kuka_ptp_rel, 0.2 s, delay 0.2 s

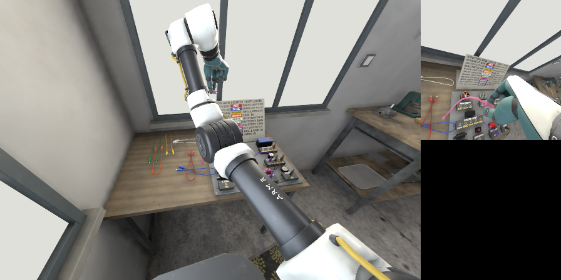R joints 85 -12 53 -31 -113 34, 621 -168 464, -5 2 -100, 76 -65 -5, 1, tips 15 36 124, 16 58 125, 7 45 62, -10 43 56, -22 42 51. Torso joints 372. Base. Camera 73 -14 666, 75 -20 -64, -25 -97 1

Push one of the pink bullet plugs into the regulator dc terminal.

PTP_REL {A1 -0.03, A2 0.01, A3 0.08, A4 0.00, A5 -0.04, A6 -0.03}
GRIP(0.0)
SET_base({forward -3.1, left -0.3, turn_left -0.16})
